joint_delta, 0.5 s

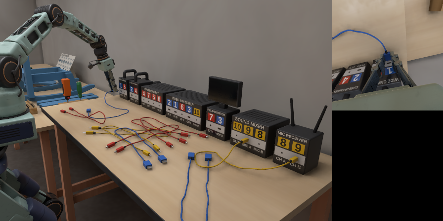R joints -41 54 -10 62 -3 51 37, 631 371 69, 29 -1 -96, 1 100 -1, 20. Torso joints 316. Base. Camera -68 -1044 415, 58 76 -30, 79 -61 0

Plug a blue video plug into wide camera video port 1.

R514510506485504504489480 B500500500
